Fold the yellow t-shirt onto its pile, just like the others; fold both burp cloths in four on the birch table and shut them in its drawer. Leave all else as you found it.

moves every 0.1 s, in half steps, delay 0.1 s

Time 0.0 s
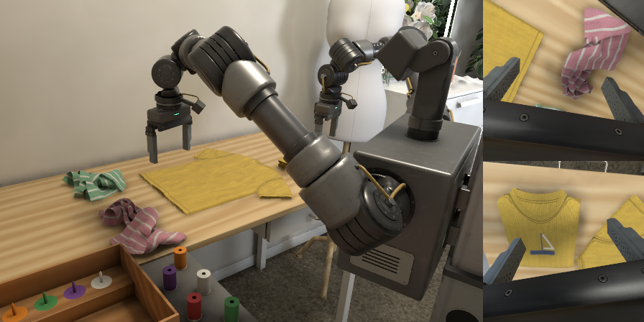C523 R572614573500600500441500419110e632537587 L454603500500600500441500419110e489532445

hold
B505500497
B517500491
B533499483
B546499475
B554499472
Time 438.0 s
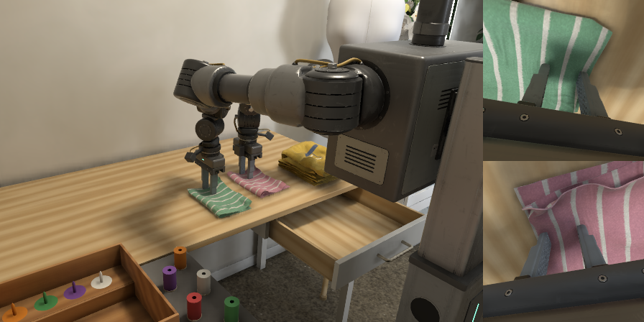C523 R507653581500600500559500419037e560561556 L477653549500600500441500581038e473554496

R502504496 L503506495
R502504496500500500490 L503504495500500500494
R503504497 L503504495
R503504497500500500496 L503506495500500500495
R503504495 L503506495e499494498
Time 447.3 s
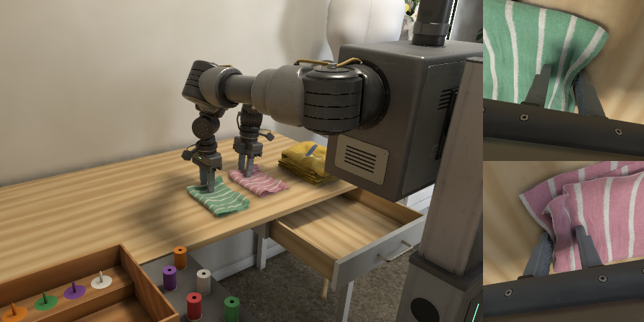C523 R506653582492599490559496419029e563562560 L475654551502600497442504581029e477555499

R502506499500500500495 L503504497501500502495
R502506496 L503504497
R503506497500500500496 L503504495500500500494
R502506496
R503506497500500500495 L502506496500500500495
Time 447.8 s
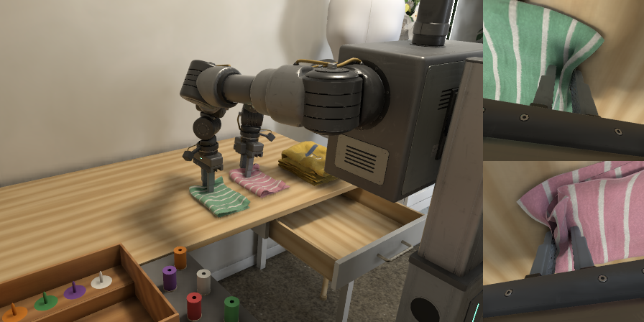C523 R506653581492599490559496419021e564562561 L476654551502600497442504581021e476555499

L502506496
R503506497500500500495 L503506495500500500493
R503506497 L503506495
R503506497500500500496 L503506495499500498495
R502506496
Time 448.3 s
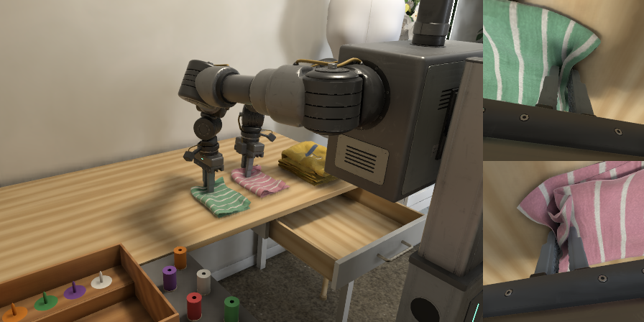C523 R507653580492599490559496419010e565561563 L476653550502600497442503581012e475555498

R502506496500500500497 L502506493499500498494
hold
R505506496 L502506493500500500494
R505506496 L503506495500500500494
R505506496 L503506495500500500494e497496500
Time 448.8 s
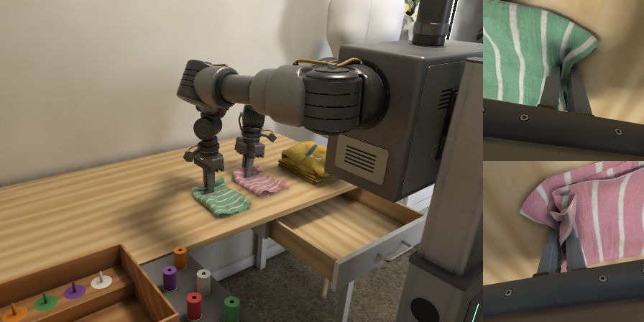C523 R508653579492599490559496419008e567560565 L477653549502600497442503581011e474555497

hold
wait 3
R502504499 L502502499
R502502499
R502500499 L502500499
R502498499 L502498499
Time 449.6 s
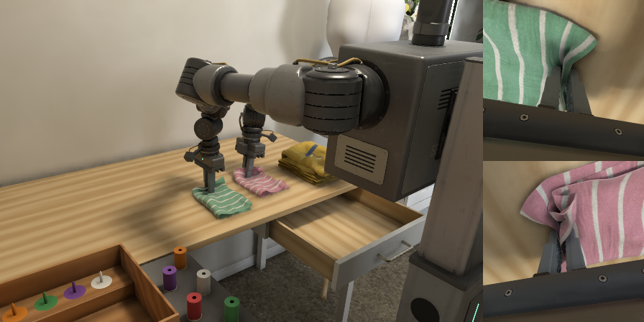C523 R508653579492599490559496419007e567560566 L477653549502600497442503581010e474553497

R502496499 L502496499
R502490499 L500490497
R503484497503500500500 L502484496
R503478497504500499500 L502478496501500502500
R503472495 L503474495
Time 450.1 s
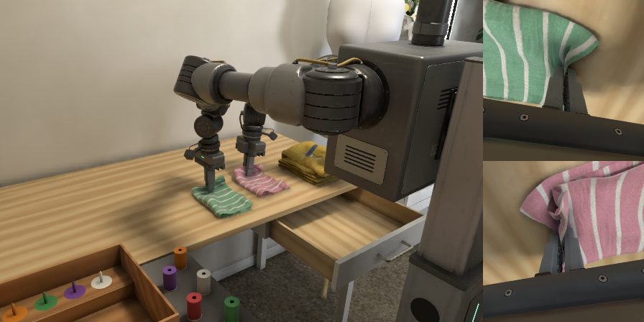C523 R508650578493599491559497419005e568558568 L477650548502600497442503581004e473551496

R503468495503500497500 L503468495501500502500
R505464493503500497500 L505466493
R505464493505500496500 L506464495501500502500
R505462493 L505464493501500502500
R505466493503500497500 L505466493
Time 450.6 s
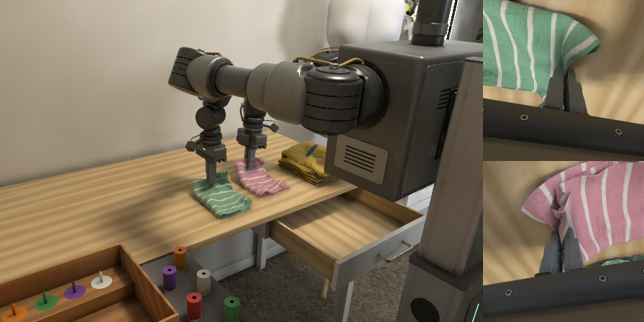C523 R509642577495600494559498419006e569551570 L478643547501600499442502581004e470546494

R505470493504500499500 L503468495503500500500
R503476495504500499500 L503474495
R503482495 L503482495
R502488499502500499500 L503490497
hold
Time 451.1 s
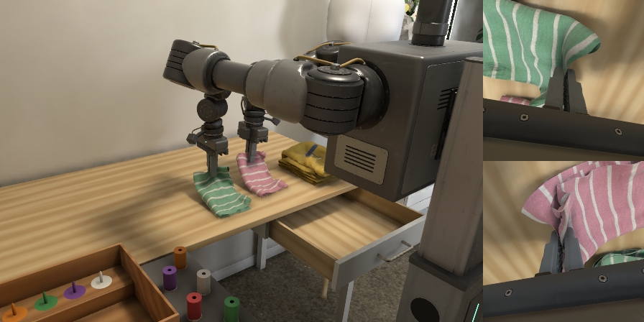C523 R510636576495600497559500419006e571547572 L479637546500600500442500581004e468542491

L500498500
hold
hold
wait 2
R502492499 L502494499
R502484496 L503486497
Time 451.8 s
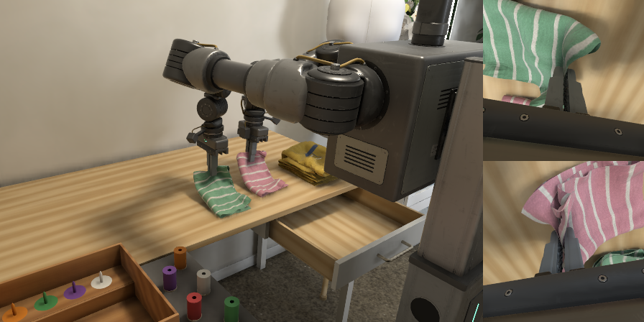C523 R510636576496600497559500419006e571547572 L479637546500600500442500581004e468542491

R503476495 L505476496
R505472493 L503470495
R507466492500500497500 L505466493
R507462492e502462499 L505462491
R507458489e504456502 L508458491e494466489
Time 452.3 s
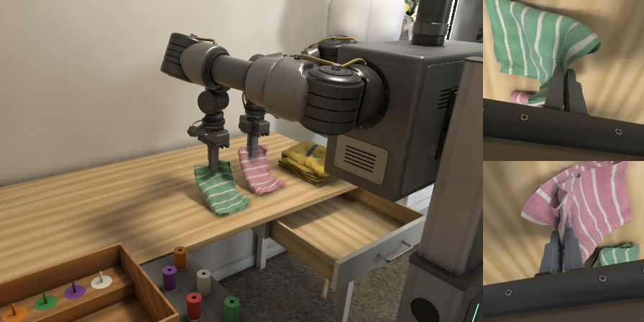C523 R511629575497600497559500419005e572542573 L480630544500600500442500581004e466537490

R508456488502500499500e509448505 L510454490e499460493
R511454488e508452504 L510452490e501454492
R513454487e508456501 L511452488e501452492
R511454488500500497500e508460501 L510454487e501454489
R512456486e506460498 L512456486
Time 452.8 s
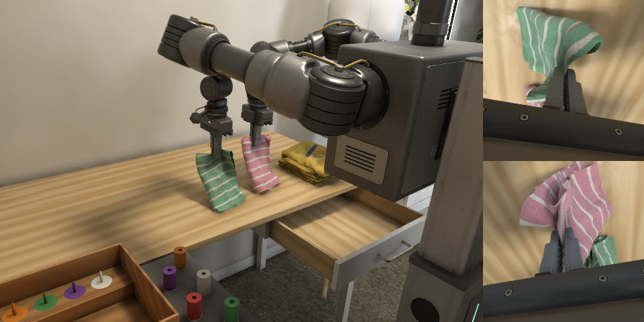C523 R513619572497600498559500419005e574531574 L482619542500600500442500581004e466527487

R510458484e507454497 L512458486
R513458484502500499500 L512458486
R513462484502500499500 L514462486e502466490
R514466486 L513466487e508458491
R512470486500500497500 L513470487
